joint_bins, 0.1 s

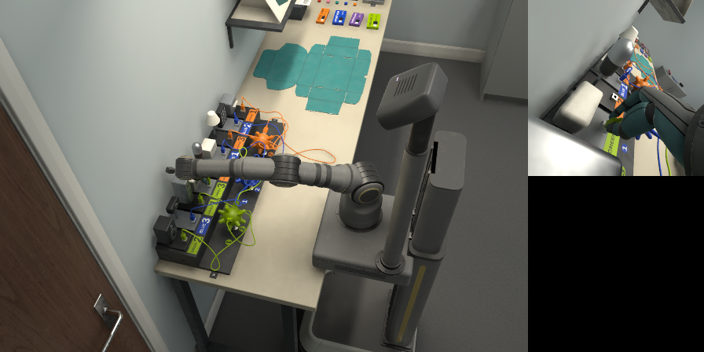R joints -30 58 -37 56 -6 81 109, 583 2 118, 6 -2 -100, -19 -98 1, 0, tips 8 30 104, 13 48 105, 6 38 52. Torso joints 573. Base. Camera -10 1020 1491, 23 -60 -77, -96 -28 -7

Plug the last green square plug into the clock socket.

128 128 128 127 128 129 128 0 128 127 129 128 129 129 128 128 128 128 128 128 128
